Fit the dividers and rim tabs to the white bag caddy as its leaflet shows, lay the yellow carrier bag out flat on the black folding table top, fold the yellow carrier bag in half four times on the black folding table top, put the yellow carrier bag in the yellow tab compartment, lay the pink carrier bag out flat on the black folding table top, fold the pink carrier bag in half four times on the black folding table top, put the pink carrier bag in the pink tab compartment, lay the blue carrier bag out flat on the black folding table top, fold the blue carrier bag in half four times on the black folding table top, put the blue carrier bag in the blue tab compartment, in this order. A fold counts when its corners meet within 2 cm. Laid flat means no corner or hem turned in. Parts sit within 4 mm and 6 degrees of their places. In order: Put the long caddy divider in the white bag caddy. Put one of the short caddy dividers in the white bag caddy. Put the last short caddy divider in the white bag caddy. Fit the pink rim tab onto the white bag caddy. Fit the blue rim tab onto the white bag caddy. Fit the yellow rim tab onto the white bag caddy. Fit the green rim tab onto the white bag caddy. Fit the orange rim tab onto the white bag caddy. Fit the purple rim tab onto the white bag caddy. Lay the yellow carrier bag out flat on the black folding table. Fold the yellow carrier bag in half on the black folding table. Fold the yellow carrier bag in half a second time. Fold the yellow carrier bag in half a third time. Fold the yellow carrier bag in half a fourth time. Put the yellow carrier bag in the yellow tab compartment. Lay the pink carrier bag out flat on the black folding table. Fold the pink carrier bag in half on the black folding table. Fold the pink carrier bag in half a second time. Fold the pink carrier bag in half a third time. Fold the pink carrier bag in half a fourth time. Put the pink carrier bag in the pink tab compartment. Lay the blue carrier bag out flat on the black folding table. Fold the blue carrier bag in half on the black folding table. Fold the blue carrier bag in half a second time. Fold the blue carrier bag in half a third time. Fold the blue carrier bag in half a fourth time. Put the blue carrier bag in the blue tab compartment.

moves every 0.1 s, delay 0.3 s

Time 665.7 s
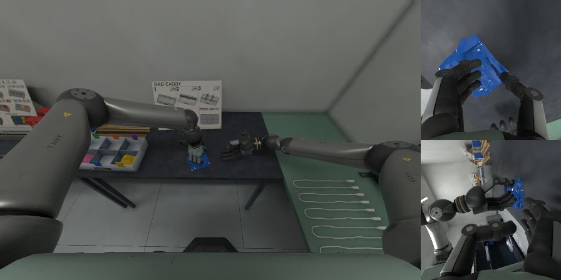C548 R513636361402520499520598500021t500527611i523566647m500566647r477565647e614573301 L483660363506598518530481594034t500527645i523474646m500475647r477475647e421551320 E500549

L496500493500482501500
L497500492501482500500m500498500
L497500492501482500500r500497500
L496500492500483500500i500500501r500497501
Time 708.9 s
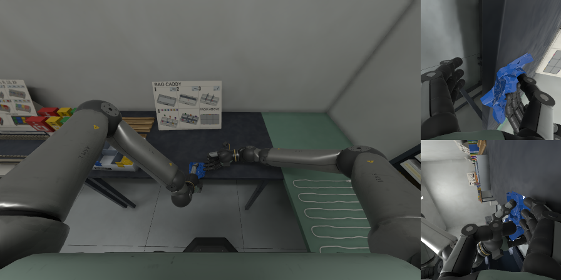C548 R488647351402520499520598501020t500527611i523566646m500564647r477564647e603583306 L480672339513570570500429571102t500561645i523441647m500441647r477442647e425559321 E500549

Ri500505499 L495500500e488503497
Ri500506499 L496500500e489503497
L496500500e490503497
Ri500507498 L497501500e493503498
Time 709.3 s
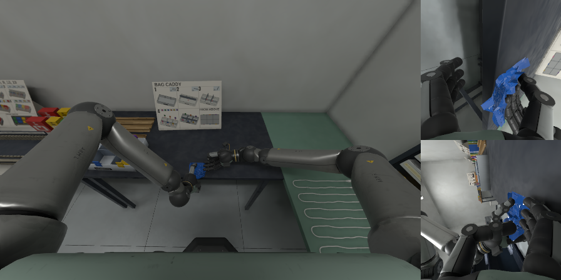C548 R488647351402520499520598501020t500527611i523565647m500564647r477564647e603583305 L478673339513570570500429571102t500561645i523441647m500441647r477442647e420560320 E500549

L498501499e495503498
Ri500508497 L498502499e496504498
Ri500509496 L499503499e497504499
Le498503499
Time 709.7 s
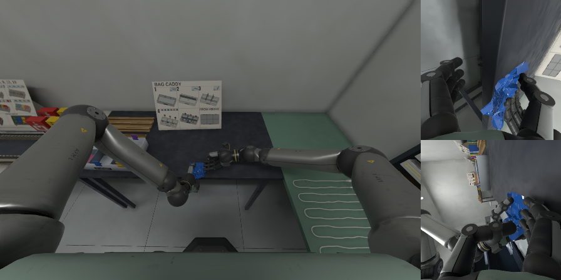C548 R489647351402521499521598501019t500527611i523565647m500564647r477564647e603583306 L476673340513570570500429571102t500561645i523441647m500441647r477442647e416561319 E500549

Ri500509496
Ri500509496 L499500500t500498500
Ri500509497 Lt500497500
R500501499i500508498
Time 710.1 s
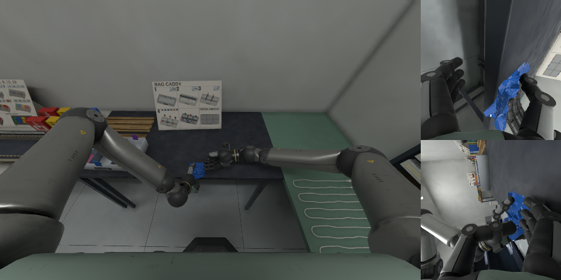C548 R488647351402521499521598501019t500527611i523565647m500564647r477564647e603583306 L476674340513570570500429571104t500563645i523441647m500441647r477442647e415563318 E500549

R500496499i500505499
R501490499i500502501 Lt500497501
R500489499i500500502 Lt500496501
R499491499i500497502
